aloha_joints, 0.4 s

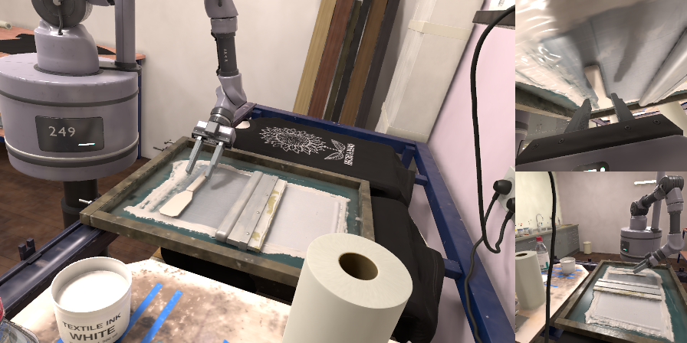R joints -82 66 102 -70 65 -31, 246 306 1021, 59 -47 -66, 62 78 0, 45. Torso joints 386. Camera 1062 75 1469, -80 40 -45, 37 92 15
[-1.426, 1.148, 1.775, -1.214, 1.140, -0.539, 0.41, 0.386]

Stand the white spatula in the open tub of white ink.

[-1.420, 1.198, 1.750, -1.220, 1.100, -0.509, 0.41, 0.386]
